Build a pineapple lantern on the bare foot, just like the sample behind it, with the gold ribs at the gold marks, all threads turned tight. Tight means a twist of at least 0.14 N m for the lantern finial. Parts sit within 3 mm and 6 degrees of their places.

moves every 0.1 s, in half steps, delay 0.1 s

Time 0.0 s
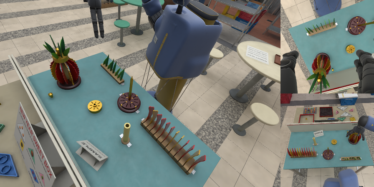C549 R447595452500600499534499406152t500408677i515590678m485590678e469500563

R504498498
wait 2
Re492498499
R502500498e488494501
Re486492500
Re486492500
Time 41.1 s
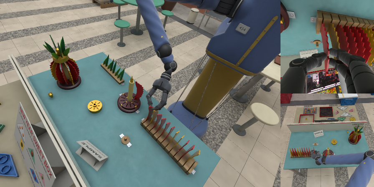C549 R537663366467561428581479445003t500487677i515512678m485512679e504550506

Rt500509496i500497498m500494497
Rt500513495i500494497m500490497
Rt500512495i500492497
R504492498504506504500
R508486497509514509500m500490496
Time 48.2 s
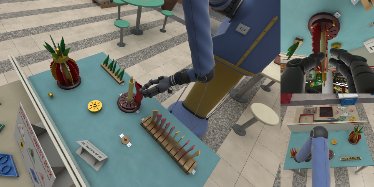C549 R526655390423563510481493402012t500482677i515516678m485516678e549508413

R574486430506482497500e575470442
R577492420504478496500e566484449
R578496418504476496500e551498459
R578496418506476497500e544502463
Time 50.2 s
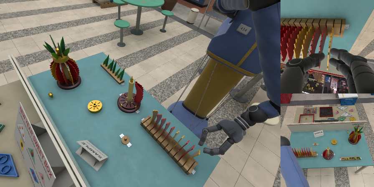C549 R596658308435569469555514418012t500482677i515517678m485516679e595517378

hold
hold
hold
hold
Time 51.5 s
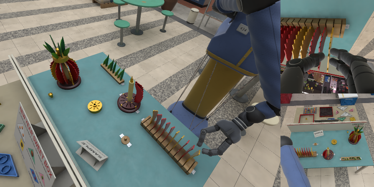C549 R596658309435569468555514418012t500482677i515517678m485516679e594518378

R490510485
R493510491
R493510493
R492508495
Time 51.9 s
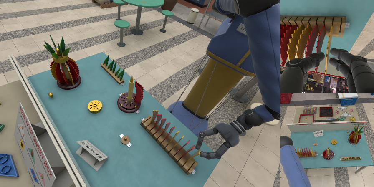C549 R593660306435569468555514418012t500482677i515517678m485516679e593520378

R496504498
hold
hold
hold
hold
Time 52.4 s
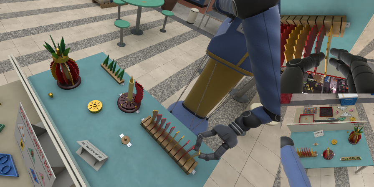C549 R592662305435569468555514418012t500482677i515517678m485516679e593521378

hold
hold
R504496500
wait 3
Rt500505500i500495500m500494500
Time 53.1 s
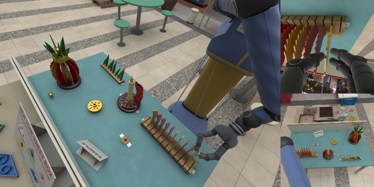C549 R592661304435569468555514418012t500482677i515517678m485516679e593521378

hold
Rt500505500i500495500m500494500
R502498502t500505500i500495500m500494499
Rt500501500i500495500m500498499
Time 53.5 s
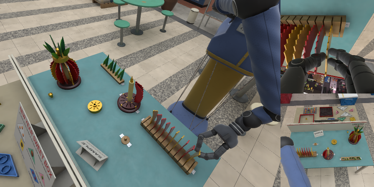C549 R592661304435569468555514418003t500486677i515512678m485511679e593521378

Rt500503498i500498499m500497498
Rt500507496i500496497m500494497
Rt500512494i500493496m500491496
R500492502496494496500t500512495m500490497
R497482506487482489500
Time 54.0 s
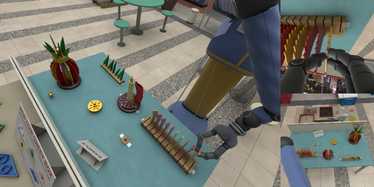C549 R592661305437570466557512419000t500487676i515510677m485510678e591520379

R495470509480476484500i500493497
R497462512480476482500m500491496e379480573
R499450510485482486500e390488570
R498430504e434470553
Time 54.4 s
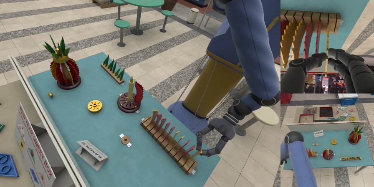C549 R592656306450571450568497427000t500488676i515510677m485510679e576515388

R502408498498496498500e475442540
R506390497e487426541
R506376499e491420545
R502372502e493420547
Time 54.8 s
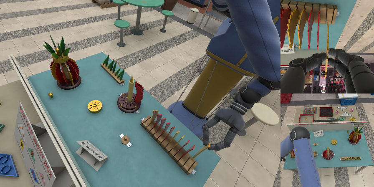C549 R592636305453570447571495429000t500488676i515510678m485510678e568503398

R498372502500502500500e494422550
R498372502e501424548
R484390516500512500500e511428544
R461418544500528500500e525434533
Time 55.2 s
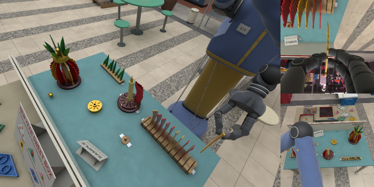C549 R591609307452571448570494428000t500488676i515510678m485510678e568485409

R438450568502542502500e532446520
R425478580502550502500e547448507
R418496585502556502500e554454500
R416498587502556502500e536472498
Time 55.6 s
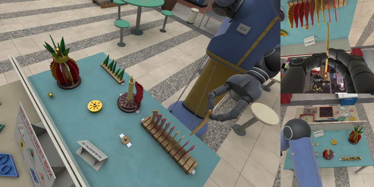C549 R576600322439571465545494411000t500488676i515510678m485510678e574472415

R418498587502556500500e534476500
R416500589504556500500e526482499
R416498589504556502500e531482495
R416498589502556502500e510494497
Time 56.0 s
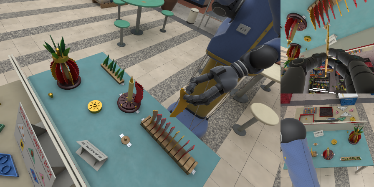C549 R556600343429571495502495400000t500488676i515510678m485510678e583463416

R416498585502556500500e481510504
R414500587502556500500e459524507
R412500589504556500500e478516502
R412498589504556500500e486510500
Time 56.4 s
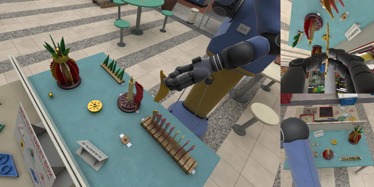C549 R537600363434571523463496407000t500488676i515510678m485510678e578464419

R416502585502556502500e465524504
R420514584502552502500e426550510
R434544567502542500500e413572504
R459580542502524500500e427586486
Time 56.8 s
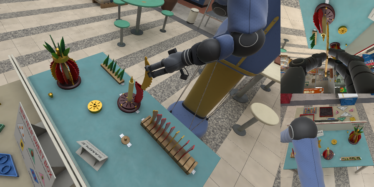C549 R520604380447571546432497427000t500488676i515510678m485510678e565471423

R486604519502510502500
R502608504
R506606501
R504602502
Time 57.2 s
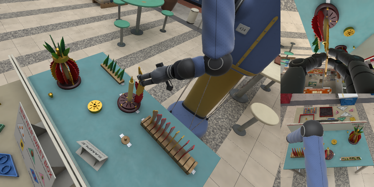C549 R518625382449570549429497430000t500488676i515510678m485510678e558485418

R499594508e464584480
R492582513498500500500e463576490
R488566517e466564498
R490556517e472556499
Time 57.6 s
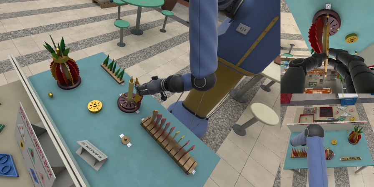C549 R516646385449570549428497430000t500488676i515510678m485510678e550504413

R495538511e480542500
R500516504t500509496m500490495
hold
hold
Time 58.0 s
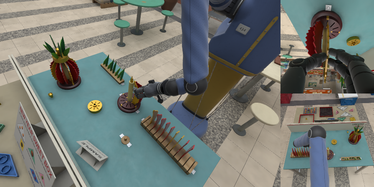C549 R515652386449570549429497430000t500488676i515510678m485509678e548508413

hold
hold
R506500501500498500500
R508502501
R508502501
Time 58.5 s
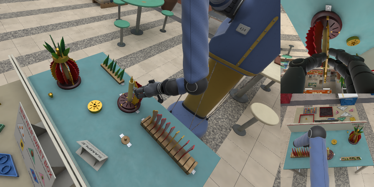C549 R515652386448571548429497429000t500488676i515510678m485509678e548508413

R506502501
R504502500
R502502500
R502502500
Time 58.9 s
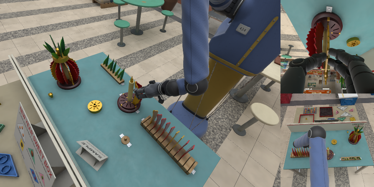C549 R516653386448571548429497429000t500488676i515510678m485509678e548509413

R504502500
R504502500
R504502500
R502500500
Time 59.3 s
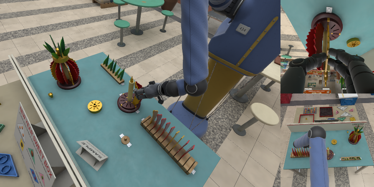C549 R516654386448571548429497429000t500488676i515510678m485509678e548510413

hold
hold
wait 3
R504496498
hold
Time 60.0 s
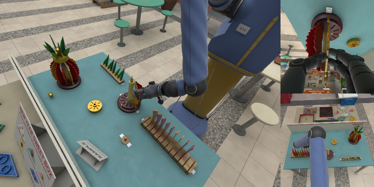C549 R516654386448571548429497429000t500488676i515510678m485509678e548510413

hold
hold
R502504500i500491496
R500510500500500498500
R500512500
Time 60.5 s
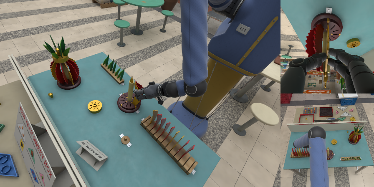C549 R516656386449571548429497429000t500488676i515510678m485509678e547512412

R500510500500498498500
R502508500
R502506500
hold
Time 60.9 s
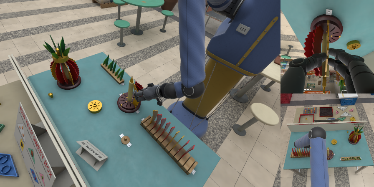C549 R515658386449571548430498429000t500488676i515510678m485509678e547513412

R504500500
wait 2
Rt500497500i500504500m500504500
Rt500495500
Rt500494500
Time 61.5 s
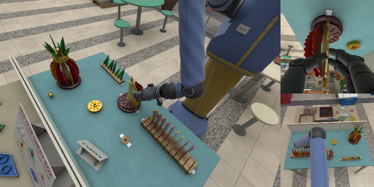C549 R515659386449571548430498429000t500488676i515511678m485510678e547514412

Ri500504500m500504500
Rt500499500i500502500m500502500
Rt500501500i500501500
Ri500499500
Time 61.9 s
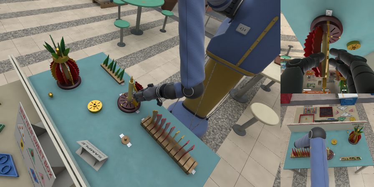C549 R515659386449571548430498429010t500482676i515515677m485514678e547514412

Rt500501501
Ri500499501
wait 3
R513480489t500496500i500504500m500504500
R523462478t500494500i500506500m500506500
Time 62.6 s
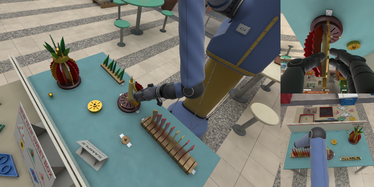C549 R515659386449571548430498429008t500484677i515515678m485515678e547513412

R523436476m500506500
R523420478500496498500i500504500
R545428461499482492500e524444505
R570450435498466486500e533450494
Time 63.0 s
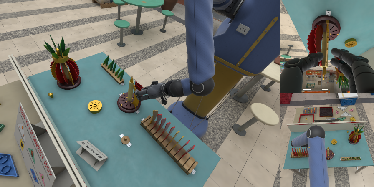C549 R520645380449572546432499427020t500478677i515520678m485521678e551502413

R586472419498458482500e534466486
R590488413500456478500e530480483
R588496415502454478500e528488481
R588496415502454478500e530490479
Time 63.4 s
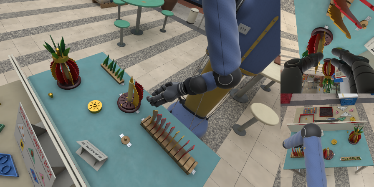C549 R538641362447580530458506409021t500478677i515521678m485521678e559496410

R588496415504454478500e531494475
R590498413508452479500e533500472
R590498413510452481500e540502466
R588498413510452483500e544506465
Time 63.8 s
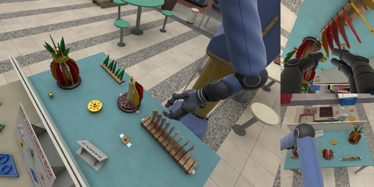C549 R556641344452586517493515401021t500478677i515521678m485521678e568494403

R588496411512452483500e551506461
R588498413516450484500e557510456
R588498413518450486500e556524452
R586504415517452490500e546544451
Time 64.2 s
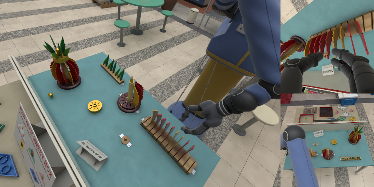C549 R575641325458590510531525408021t500478677i515521678m485521678e580496394

R572520428515460492500e542554450
R557540444511468493500e542556452
R530552467504482498500e510570467
R508554487500492500500e484572480
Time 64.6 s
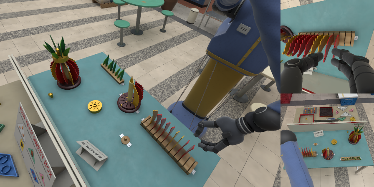C549 R588645311460591509554531422021t500478677i515521678m485521678e587503386

R496534500e481546492
R498510502
hold
hold
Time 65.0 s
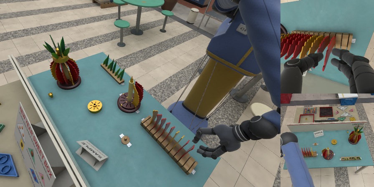C549 R588653309460591508557531424021t500478677i515521678m485521678e585512384

hold
hold
hold
hold
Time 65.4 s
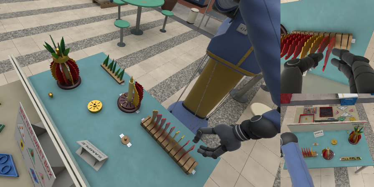C549 R589653309460591508557531424021t500478677i515521678m485521678e585512384

R500498502
hold
hold
hold
R498516500
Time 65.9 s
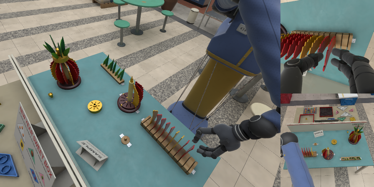C549 R588653309460591508557531424021t500478677i515521678m485521678e585512384

R494534497
R492538497
R494530495
R496526496
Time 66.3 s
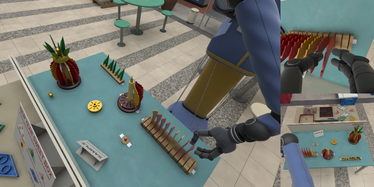C549 R586660309460591508557531424021t500478677i515521678m485521678e584518383

R500524496
R500514498
hold
hold
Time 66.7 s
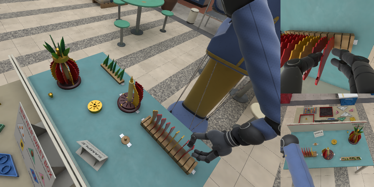C549 R586664308460591508557531424021t500478677i515521678m485521678e584521382

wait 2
Rt500504500i500496501m500496501
Ri500491497m500491497
hold
Ri500491497m500491497
